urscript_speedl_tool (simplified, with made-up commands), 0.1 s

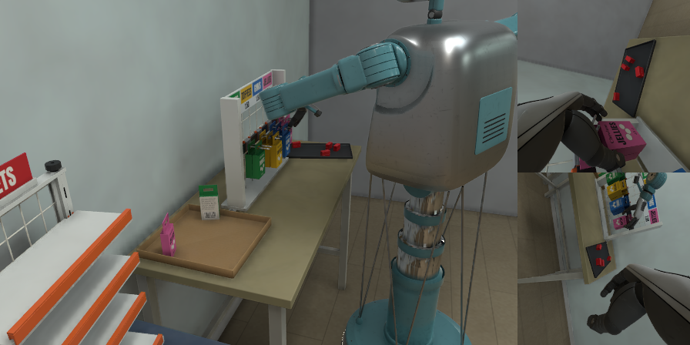R 618 551 1771, -6 85 52, -100 -4 -5, 24, tips 15 20 124, 15 74 126, 6 43 74. L 108 525 1628, -47 86 18, -36 0 -93, 70, tips 15 -4 124, 24 -89 125, 7 -89 125. Base. Camera 703, -1 40 91, 100 4 0

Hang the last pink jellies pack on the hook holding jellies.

right: speedl(in_tool([0.000, 0.000, 0.000, 0.00, 0.00, 0.00]), a=5)
right: rq_move(191)
right: set_thumb([0.000, 0.000, 0.000])
right: set_index([0.000, 0.000, 0.000])
right: set_middle([0.000, 0.000, 0.000])
left: speedl(in_tool([0.147, 0.013, -0.112, 0.03, 0.00, 0.04]), a=5)
left: rq_move(69)
left: set_thumb([0.000, 0.000, 0.000])
left: set_index([0.000, 0.000, 0.000])
left: set_middle([0.000, 0.000, 0.000])
set_base([0.000, 0.000, 0.00])
